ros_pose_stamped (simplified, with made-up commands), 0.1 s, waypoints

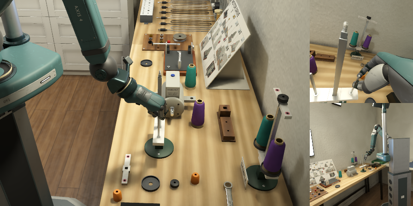R 452 268 192, 0 38 -92, 100 8 3, 4, tips 16 32 125, 16 59 126, 6 44 64. Base. Camera 914 -401 848, -46 65 -60, 81 58 0
pose: {position: {x: 0.4520, y: 0.2681, z: 0.1919}, orientation: {x: -0.664, y: -0.722, z: -0.143, w: 0.133}}
gripper: {position: 0.0045}
thumb: {thumb_x: 0.0160, thumb_y: 0.0325, thumb_z: 0.1248}
index: {index_x: 0.0162, index_y: 0.0595, index_z: 0.1259}
middle: {middle_x: 0.0065, middle_y: 0.0445, middle_z: 0.0635}
base: {forward: 0.0000, left: 0.0000, turn_left: 0.000}

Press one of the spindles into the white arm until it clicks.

pose: {position: {x: 0.4519, y: 0.2681, z: 0.1919}, orientation: {x: -0.661, y: -0.724, z: -0.143, w: 0.136}}
gripper: {position: 0.0082}
thumb: {thumb_x: 0.0150, thumb_y: 0.0305, thumb_z: 0.1248}
index: {index_x: 0.0152, index_y: 0.0635, index_z: 0.1259}
middle: {middle_x: 0.0065, middle_y: 0.0435, middle_z: 0.0715}
base: {forward: 0.0002, left: 0.0000, turn_left: 0.000}
